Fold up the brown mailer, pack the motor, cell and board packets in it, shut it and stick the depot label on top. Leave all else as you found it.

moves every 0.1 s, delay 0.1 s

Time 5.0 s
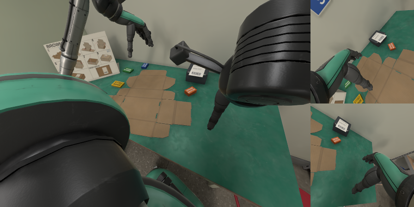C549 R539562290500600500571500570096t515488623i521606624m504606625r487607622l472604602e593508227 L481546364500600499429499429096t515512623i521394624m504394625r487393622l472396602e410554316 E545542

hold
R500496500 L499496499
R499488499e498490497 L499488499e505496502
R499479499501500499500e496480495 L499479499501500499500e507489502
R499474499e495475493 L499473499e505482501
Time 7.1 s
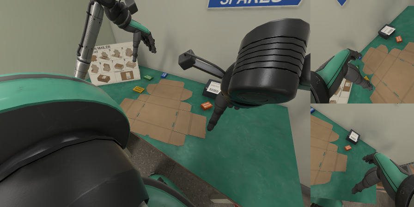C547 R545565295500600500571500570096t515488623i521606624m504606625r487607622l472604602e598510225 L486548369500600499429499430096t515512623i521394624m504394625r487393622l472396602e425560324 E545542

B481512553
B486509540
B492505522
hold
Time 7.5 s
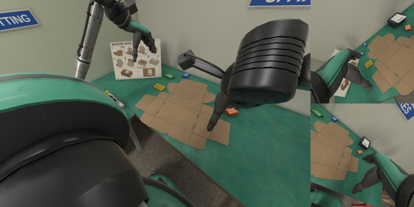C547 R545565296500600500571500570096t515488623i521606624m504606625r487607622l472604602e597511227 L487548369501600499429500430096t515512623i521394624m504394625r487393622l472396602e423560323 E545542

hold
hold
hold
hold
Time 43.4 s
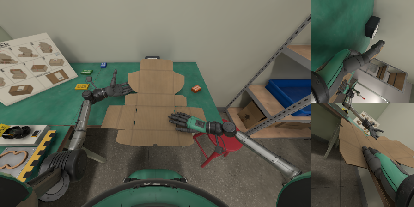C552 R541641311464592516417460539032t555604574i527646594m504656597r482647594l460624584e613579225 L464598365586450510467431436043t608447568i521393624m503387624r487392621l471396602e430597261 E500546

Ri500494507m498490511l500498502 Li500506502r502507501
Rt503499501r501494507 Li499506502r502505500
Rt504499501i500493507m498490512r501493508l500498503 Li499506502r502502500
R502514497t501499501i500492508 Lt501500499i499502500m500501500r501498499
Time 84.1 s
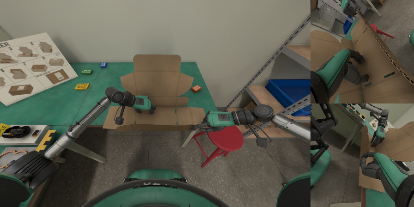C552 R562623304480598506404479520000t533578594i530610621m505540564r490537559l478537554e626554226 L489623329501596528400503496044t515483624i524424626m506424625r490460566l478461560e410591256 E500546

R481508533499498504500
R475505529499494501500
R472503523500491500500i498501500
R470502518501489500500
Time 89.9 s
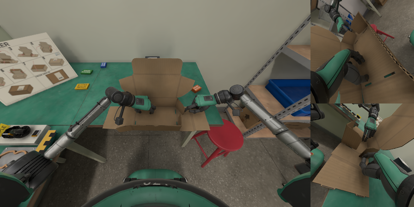C552 R555626330475597503405475516000t533578594i528608622m505540564r490537559l478537554e610578249 L489623329502596528400503496044t515483624i524424625m506424625r490460566l478461560e410591256 E500546

R471503495501514500500
R475503500502515499500i501502499
R479502503503514499500e502499494
R482502506505513498500
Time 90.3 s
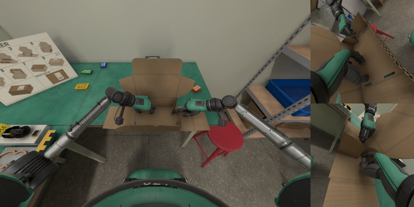C552 R543627327477597510410475535000t533578594i530609622m505540564r490537559l478537554e612579242 L489623329502596528400503496044t515483624i524424625m506424625r490460566l478461560e410591256 E500546

R485502507507512497500
R490502506506509497500
R495501504503505499500i499501499
hold
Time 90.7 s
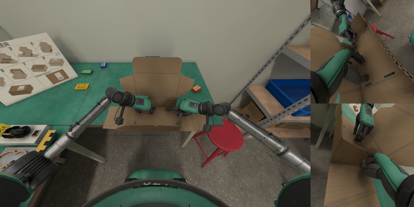C552 R537627329483596522416475547000t533578594i530610621m505540564r490537559l478537554e612579240 L489623329502596528400503496044t515483624i524424625m506424625r490460566l478461560e410591256 E500546

R501501502
hold
Ri499500501
hold
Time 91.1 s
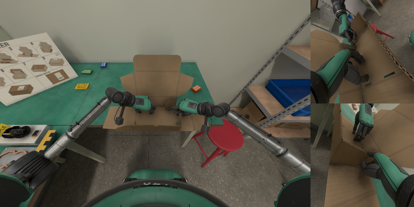C552 R536627329484596523416474548000t533578594i529611621m505540564r490537559l478537554e611580239 L489623329502596528400503496044t515483624i524424625m506424625r490460566l478461560e410591256 E500546

Li503487501
hold
Ri500501500
Ri500501499
Ri500500499
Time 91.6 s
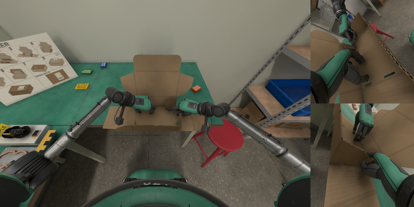C552 R536627329484596523416474548000t533578594i529611622m505540564r490537559l478537554e611580239 L489623329502596528400503496044t515483624i524424625m506424625r490460566l478461560e410591256 E500546

L500513500
hold
hold
Ri499499501
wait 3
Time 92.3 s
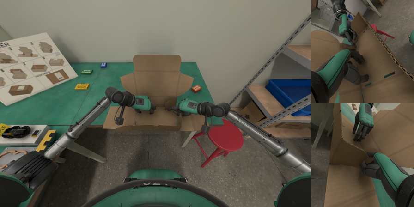C552 R536627329484596523416474548000t533578594i528609622m505540564r490537559l478537554e611580239 L489623329502596528400503496044t515483624i524424625m506424625r490460566l478461560e410591256 E500546

hold
Ri500501500
hold
R502502501499499500500i500501499
R510503498495492502500i500502499 Li502486500
R519505496491484504500i500501499
R527504499492480504500
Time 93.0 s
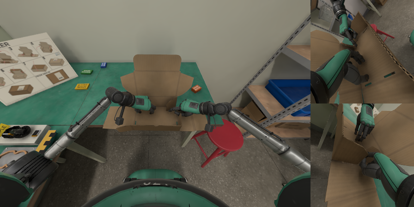C552 R539628328480597517413475543000t533578594i529610621m505540564r490537559l478537554e612579240 L489623329501596528400503496044t515483624i524423625m506424625r490460566l478461560e410591256 E500546

R533501503495479502500 Li502487501
R537496504498482501500
R539491501499488501500i500499500
R538486489500499502500
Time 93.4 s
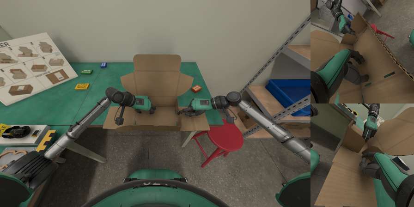C552 R553627327475597505405474519000t533578594i529611621m505540564r490537559l478537554e612577245 L489623329501596528400503496044t515483624i524423625m506424625r490460566l478461560e410591256 E500546

R534484478500507503500 Li502487502
R524488475500509503500e525465467 L500512500
R514493479500509502500e520466473
R509495482500509502500e516467477
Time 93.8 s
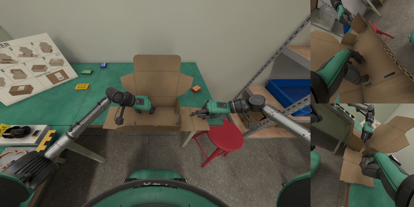C552 R565621319471595509408470527000t533578594i528609621m505540564r490537559l478537554e621566235 L489623329501596528400502496044t515483624i524424626m506424625r490460566l478461560e410591256 E500546

R508496482500508503500e511474476
R508495481501508503500e505484471
R508495479501508503500e498498462
R510495477500509503500e491509456
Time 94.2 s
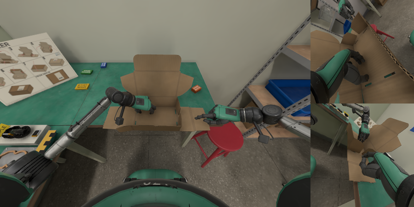C552 R568618310469594514414466537000t533578594i528609621m505540564r490537559l478537554e626555224 L489623329502596528400503496044t515483624i524424626m506424625r490460566l478461560e410591256 E500546

R512495478500510503500e487510455
R510497484500507502500e489506467 Li502486500
Re495502486
R501501501 Li503486500
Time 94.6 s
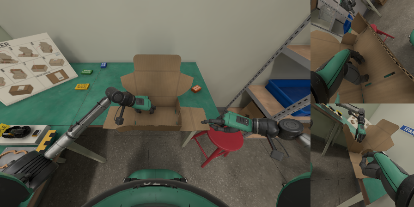C552 R571616302467593519420462546000t533578594i528609621m505540564r490537559l478537554e621558206 L489623329501596528400503496044t515483624i523424625m506424625r490460566l478461560e410591256 E500546

hold
hold
Rt500497503i500500501m500500501
Rt499483517i498499502m500496512r500500504l500499501 Li502486501
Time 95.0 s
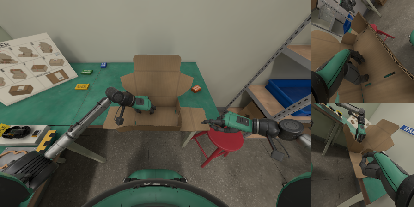C552 R571616302467593518420462546000t533578594i528609621m505540564r490537559l478537554e621558206 L489623329501596528400503496044t515483624i524424625m506424625r490460566l478461560e410591256 E500546

Rt494459529i495498502m500513543r499501532l502495514
Rt488425526i494497502m499547557r496530559l499509543
Rt487435514i495497502m499559544r497561555l495545551
Rt488453500m499552517r498561529l492566532
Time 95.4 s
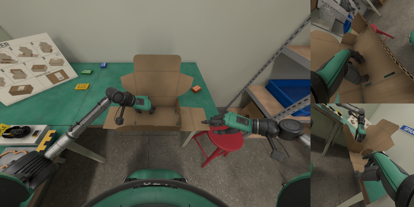C552 R571616302467593518420463546049t525523627i523608623m505565618r489549608l478536587e621558206 L489623329501596528400503496044t515483624i524424625m506424625r490460566l478461560e410591256 E500546

Rt493477496r500535505l495557504
Rt496488497m500513500r501514498l498527494
Rr500510498l500510495
Rl500504498
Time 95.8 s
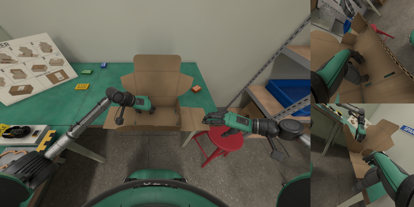C552 R571616302467593518420462546096t516489623i521604625m504605625r488601623l472602604e621558206 L489623329501596528400503496044t515483624i524424625m506424625r490460566l478461560e410591256 E500546

Rt500501500i500499500r500502499l500499500
R497502497501501502500t500506502i500494501m500494500r500493500l500495502
R491504489503503505500t500512501i500489500m500488499r500488500l500493504
R486506483504504507500t500515501i500493499m500489500r500488500
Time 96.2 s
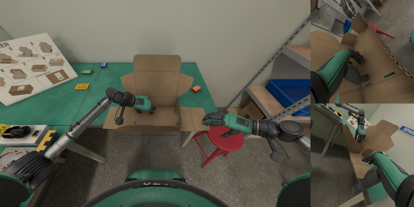C552 R570616300466592520421460546094t515491624i521597627m504603626r488601622l472599605e620559205 L489623329501596528400503496044t515483624i524424625m506424625r490460566l478461560e410591256 E500546

R485506482504503507500i500495498m500489500r500489500l501493503
R485506483504503507500t499510499i500494499m500488500r500488500l501493503
R485507483505503507500t499511500i500489500m500488500r500488500l500491502 Li502486501
R486509484505503508500t500512500i500487500m500488500r500488500l500489501e477511478 Li502486502
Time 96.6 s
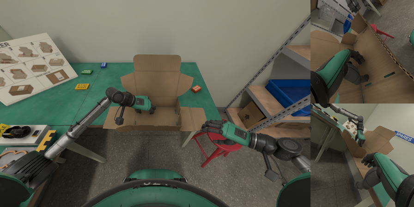C552 R563618293457586528428449547065t515507624i521588625m504587625r488585622l473591609e612565193 L489623329501596528400503496044t515483624i524424625m506424625r490460566l478461560e410591256 E500546

R486511485504503508500t500511500i500488500m500488500r500490500l500488500
R488514488504503508500t500501500i500499500m500499500r500497500l500494500
R490518492505503507500t500505499i500497499m500499499r500497500l500494500
R492521496504503506500t500502500i500496500m500496500r500498500l500497500
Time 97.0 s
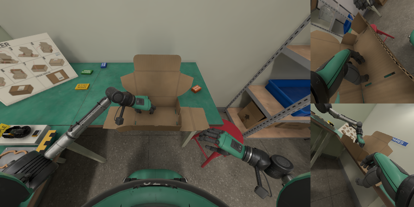C552 R557623286449578537437437546046t515517624i521577625m504577625r488575622l472578609e601570184 L489623329502596528400503496044t515483624i523424626m506424625r490460566l478461560e410591256 E500546

R494522499504502506500t500504500m500495500l500497500 Li502486500
R495523500503501505500t500499500i500500501m500499500
R495523501503502505500t500505500i500498500m499500500 L500513501
R495523501503502505500t500501500i500499500m500499500e486515505 Li503485500
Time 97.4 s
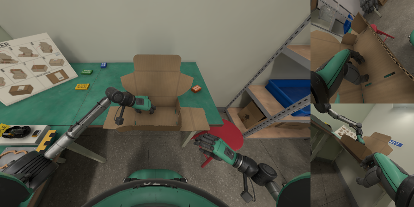C552 R554632285444571543444430544039t515520624i521574626m504574625r488573622l472575609e592578183 L489623329502596528400503496044t515483624i523424626m506424625r490460566l478461560e410591256 E500546

R495523501504502505500t500503500i500497500e487515507
R496523501504502505500t500499500i501500500
R496523501503502505500i500501500 Li502486500
R495517507502501503500i500501500
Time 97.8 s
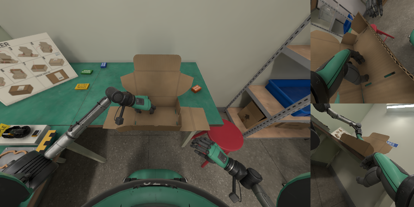C552 R552642285440564549451423541035t515522624i521572626m504573625r488573622l472575609e585585185 L489623329501596528400503496044t515483624i524424626m506424625r490460566l478461560e410591256 E500546

R495508517501500501500
R496502524
R496501527500500501500
R496501527
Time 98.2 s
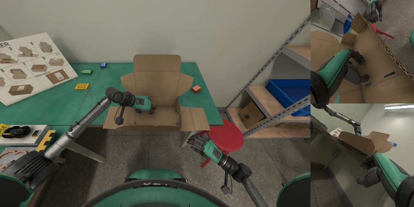C552 R550645293439561550453421539036t515521624i521572626m504572625r488573622l472575609e582591191 L489623329501596528400502496044t515483624i524423625m506424625r490460566l478461560e410591256 E500546

R496501526e503509519
R497501519500500500500e503505514
R499500509
hold
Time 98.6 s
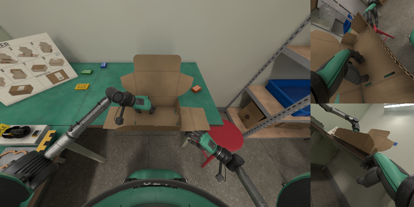C552 R548645301438560551454420539036t515521624i521572626m504572625r488573622l472575609e583595199 L489623329501596528400502496044t515483624i524423625m506424625r490460566l478461560e410591256 E500546

hold
hold
Li502487501
R500498502
R500488502
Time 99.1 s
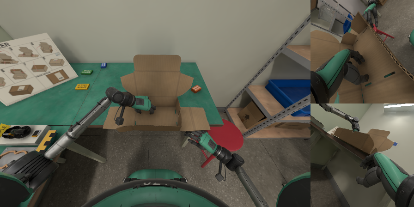C552 R548645301439561551454420539036t515521624i521572626m504572625r488573622l472575609e583595199 L489623329501596528400502496044t515483624i524423625m506424625r490460566l478461560e410591256 E500546

R501478502
R501473503
R500472504
R500472507l499502500e511493496
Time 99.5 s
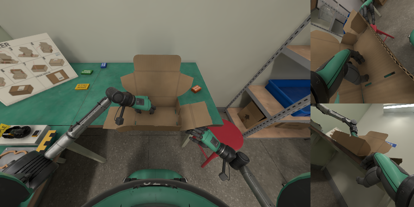C552 R548636302439561551454421539035t515521624i521572626m504571625r488573622l474573609e585592196 L489623329501596528400502496044t515483624i524423625m506424625r490460566l478461560e410591256 E500546

R500473510501499501500m499502501e513494501
R499475511501496502500l499501500
R497475513501494502500m499502500
R496476514501490502500m500502500
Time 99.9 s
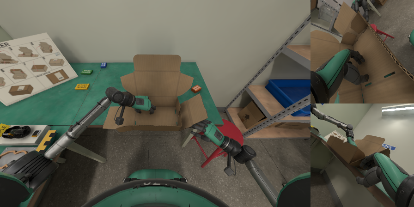C552 R547624305436559549453419537036t515521624i521572626m503572626r488573622l472575609e590590196 L489623329501596528400502496044t515483624i524424625m506424625r490460566l478461560e410591256 E500546

R495477515501487502500m500501500
R494477516500483501500m501500500
R493477517500481500500i500502500m501499500
R492480518500480500500i500503500
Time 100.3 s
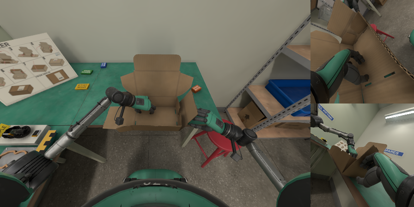C552 R544613310426558535448418525035t515521624i521570625m504573626r488573622l472575609e597590208 L489623329501596528400502496044t515483624i524424625m506424625r490460566l478461560e410591256 E500546

R490483517500479499500i500504500e514497550
R485488516499481497500
R480492514499485496500
R476495511499489495500i500503501 Li502487502
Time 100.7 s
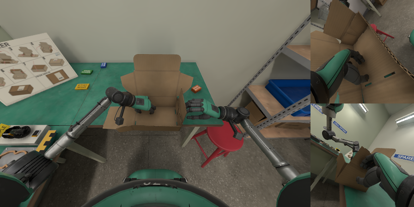C552 R539607316421560512441420509035t515521624i521571625m504572626r488573622l472575609e603589228 L489623329501596528400502496044t515483624i524424625m506424625r490460566l478461560e410591256 E500546

R475497508499492495500i500505501
R483500505499496497500i500508502
R492502503500499499500m499502500
Li502485500
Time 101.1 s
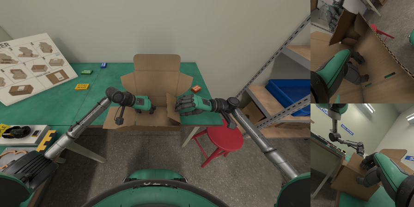C552 R532605318424564503436423504036t515521624i521575626m504570624r488573622l472575609e602589239 L489623329501596528400502496043t515483624i524425626m506424625r490460566l478461560e410591256 E500546

Ri500498499m499504501
R498503502499500498500i500497499m500504502
R496505503499500490500i500496499m500504502
R493507503500501482500i500498500
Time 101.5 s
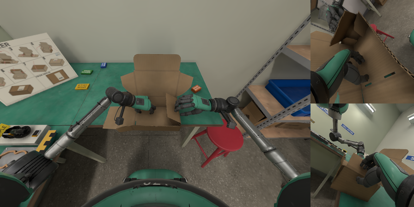C552 R531605318425566503434425503036t515521624i521573625m504571624r488573622l472575609e602589239 L489623329501596528400502496044t515483624i524424626m506424625r490460566l478461560e410591256 E500546

R492508503500502478500
R493507504501502478500
R494507505502502478500
R494511506503502478500
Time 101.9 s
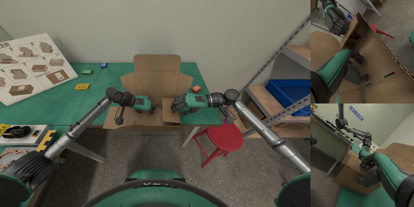C552 R529607319449586505414449504037t515521624i521573625m504574625r488573622l472575609e607583243 L489623330501596528400502496044t515483624i523424626m506424625r490460566l478461560e410591257 E500546

R494513507505503477500
R494516508506503477500 Li503486500
R495520509507503477500m500499502 L500513501
R498524510509503478500i499496501m500498502
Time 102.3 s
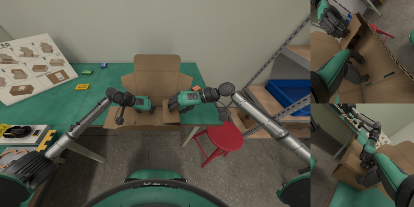C552 R528607322476596515403475504039t515521624i522576625m504574625r488573622l472575609e610578250 L489623330501596529400502496044t515483624i523423625m506424625r490460566l478461560e410591257 E500546

R503529513512503480500t500505500i499498501m500500501r500497500l500497500 L501514501
R509535517515502481500t500511498i499495500m500499499
R501503505497500502500t500515497i500491500m500498499 L501503505499500500500i504488501
Li505489501
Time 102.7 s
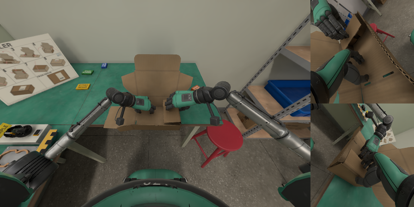C552 R528607325492594533400491503044t517521625i519585625m504575625r488570622l472573609e611576253 L489623331501596529400503496045t515483624i522421625m506424625r490460566l478461560e411591258 E500546

R498503504495500501500 Li504493500
Li502497500
Li500498500
Li500501500
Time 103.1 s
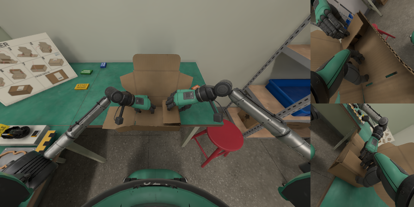C552 R527606323487596524401485504038t518522624i521577625m504572625r488570622l472572609e611576251 L489623330502596529400503496048t515483624i526415626m506424625r490460566l478461560e410591256 E500546

Rt498511498 Li500503500
Li499505500
R499504500t498510498 Li499506500
Ri500494499m500501500 L498505500i499507500
Rt498509498 L498507501i499508500
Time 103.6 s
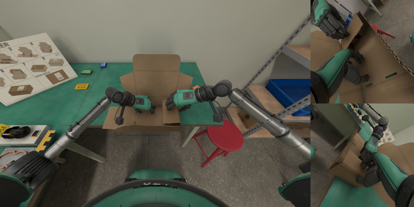C552 R527606323487596524401486504038t518522624i521577625m504572625r488570622l472572609e610576251 L489623330502596529400503496048t515483624i525416626m506424625r490460566l478461560e410591256 E500546

L498509501i499509499
Rt499510498 L497510501i499510499
Rt499511498 L497510501i499510499
Ri501493500m500499500 L496510501i499511499
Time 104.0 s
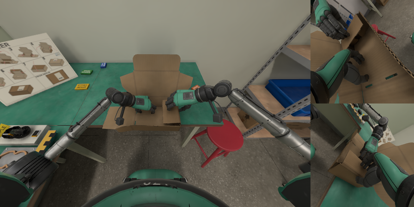C552 R527606323487596524401486504038t517522624i520577625m504573625r488570622l472572609e610576251 L490623330503596529400504496047t515483624i524418625m506424625r490460566l478461560e410591256 E500546

Lt500497500i500504500m500501500r500500499l501500499
Rt499511498 Lt501492499i500504500m500504499r500500498l501500498
Lt501487499i500506500m500506499r500500497l501500497
R500503501t499509498i501494499m500501500 Lm500504499r500500497
R503502501 L496511501t500496500i500507500m500501500r500500497l501500497
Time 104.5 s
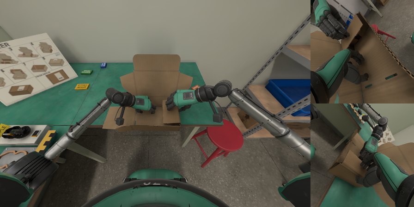C552 R527606323487596524401486504038t517522624i520577625m504572625r488570622l472572609e610576251 L490623330503596529400505496039t515477624i524419625m506428624r490460564l479461558e410591256 E500546

R504499501t499508498i501494499 Lt500510501i500506500m500495501r500500502l500500502
R504496501t499508498 Lt500512501r500499503l500500502
R502496501t499506499i500494500m500499500 Lt500513501i500507501m500496501l500500503
Rt499503500i500497500r500499500l500499500 Lt500511501i500508501
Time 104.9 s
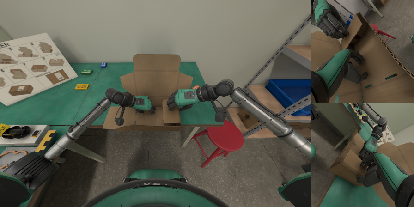C552 R529605323488596524401486504032t516527623i521574625m504573625r488570622l472572609e611575251 L490623330504596529400505496039t515476623i524419625m506425625r490460565l479461558e410591256 E500546

Rl500498500 Lt501509501i500509501r500500501
Rt500500501r500498500 Li500509500
Rt500499500l500498500 Li500510499
R500500503t500499500 Li500511499
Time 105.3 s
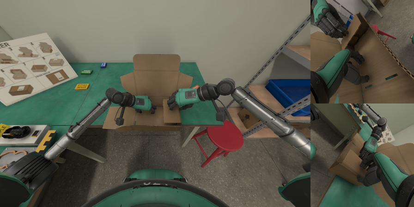C552 R529604323488596524401487504029t515528624i521572625m504572625r488569622l472571609e611575251 L490623330504596529400505496049t514486624i523420626m506424625r490460566l479461560e410591256 E500546

R500500504500500501500t500498500r500499500 Lt502501500
Ri500500501m500500501 Li500511499
Rt500496501r500505500l500505500 Lt502500500i500512499
R499501502i500501500 Lt502499500
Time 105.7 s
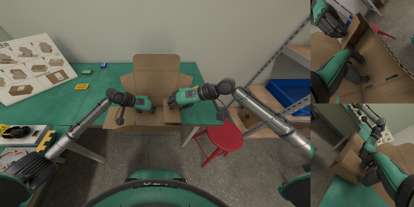C552 R529604323487596524401486504030t515526624i521572625m504572625r488567622l472570609e611575251 L490623330504596529400505496049t514486624i524421626m506424625r490460566l479461560e410591256 E500546

Lt502498500i500513498
Rt500497500m500501500 Lt502497500i500514498
hold
L495512501t502497500i500511499
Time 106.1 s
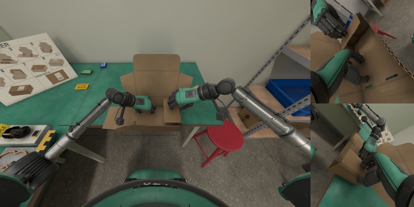C552 R529604323487596524401486504034t515523624i521572625m504572626r488573622l472575609e611575251 L490623330503596529400505496047t515486624i524424625m506424625r490460566l479461560e410591256 E500546

Lt501496500
Ri500500501
Lt501495500
Ri500501501
Lt501495500
